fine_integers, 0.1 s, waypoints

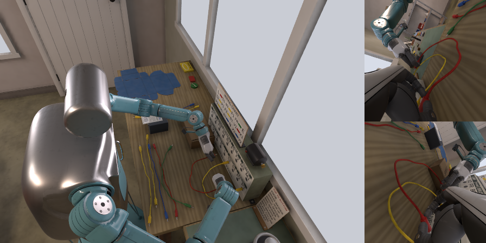R 571 -122 830, 41 1 -91, -2 100 0, 3, tips 18 34 106, 19 58 107, 7 46 62. L 582 49 830, 38 -19 -90, 8 98 -17, 2, tips 18 -34 106, 18 -58 107, 7 -45 62. Base. Camera 222 -539 1800, 22 65 -73, 96 -28 3
57071,-12175,82965,-311,27135,99,253,1752,3424,10608,1862,5797,10725,658,4557,6244,58167,4896,83033,660,27314,-2645,236,1782,-3402,10616,1843,-5763,10737,655,-4512,6247,0,0,0

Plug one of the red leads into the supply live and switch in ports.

56867,-12191,83068,-101,27152,60,54,1841,3846,10417,1932,5400,10521,660,4566,6246,57953,4956,83177,471,27265,-2558,85,1817,-3742,10477,1951,-5402,10596,658,-4439,6258,1120,0,0
